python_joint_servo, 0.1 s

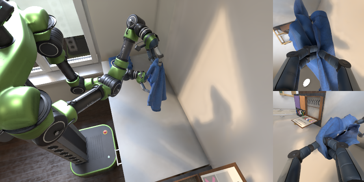R joints -43 57 79 -105 -110 -136, 589 -5 1372, 24 -67 -71, -21 67 -71, 0, tips 0 -5 141, 12 6 144, -12 7 145. L joints -2 -2 105 90 -28 158, 596 27 1096, 41 -90 -14, 83 30 48, 1, tips 0 8 141, 12 -10 144, -12 -10 144. Torso joints 688. Base. Camera 342 -490 1925, 15 54 -83, 97 -25 1
right.servo_j([-0.755, 0.998, 1.381, -1.830, -1.926, -2.380])
right.gripper.move(0.000)
right.move_thumb(0.000, -0.005, 0.141)
right.move_index(0.012, 0.006, 0.144)
right.move_middle(-0.012, 0.007, 0.145)
left.servo_j([-0.040, -0.042, 1.841, 1.575, -0.481, 2.759])
left.gripper.move(0.001)
left.move_thumb(0.000, 0.008, 0.141)
left.move_index(0.012, -0.010, 0.144)
left.move_middle(-0.012, -0.010, 0.144)
torso.move(0.688)
base.move(0.000, 0.000, 0.000)

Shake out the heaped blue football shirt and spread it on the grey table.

right.move_thumb(0.000, 0.008, 0.134)
right.move_index(0.012, -0.004, 0.140)
right.move_middle(-0.012, -0.004, 0.139)
left.gripper.move(0.000)
left.move_thumb(0.000, 0.005, 0.141)
left.move_index(0.012, -0.007, 0.143)
left.move_middle(-0.012, -0.007, 0.143)
